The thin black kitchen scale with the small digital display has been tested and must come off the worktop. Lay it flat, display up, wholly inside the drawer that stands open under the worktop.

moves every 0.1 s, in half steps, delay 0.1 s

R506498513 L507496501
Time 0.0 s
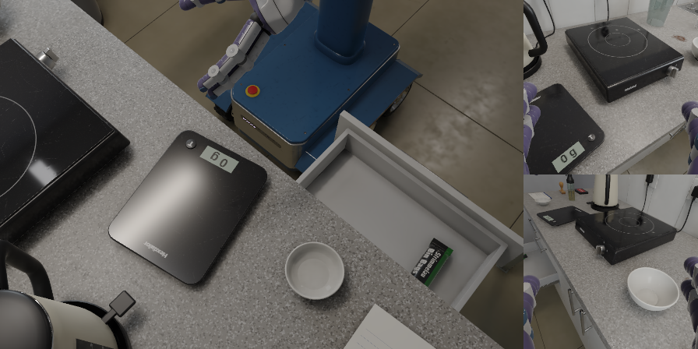C564 R383632465516533407403486479126t500425646i512574647m488574647e431596580 L477633363414546478475500597126t500575645i512426647m488426647e588572426

R503498516 L506502495501496497500
L500516476501486493500
L492538444504470485500
L485560419504452480500
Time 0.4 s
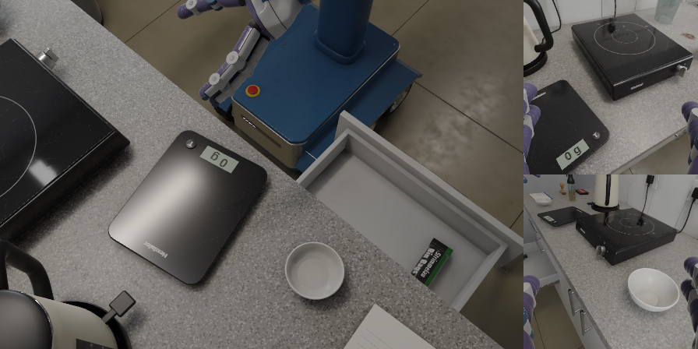C564 R383632465516533407403486479126t500425646i512574647m488574647e431596580 L476637357420551470465500594126t500575645i512426647m488426647e581571426

L478578407502440479500
R503500512 L468586416496434482500
L459580433490438487500
L447570456483446497500
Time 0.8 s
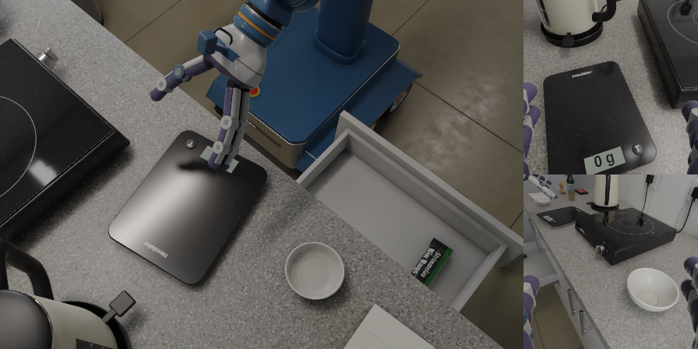C564 R382632465516533407403486479126t500425646i512574647m488574647e431596580 L469654337448560439429508569126t500575645i512426647m488426647e550574426

L447558480482460504500
L459542497485474507500
L481522506491488504500
L497508508495496502500
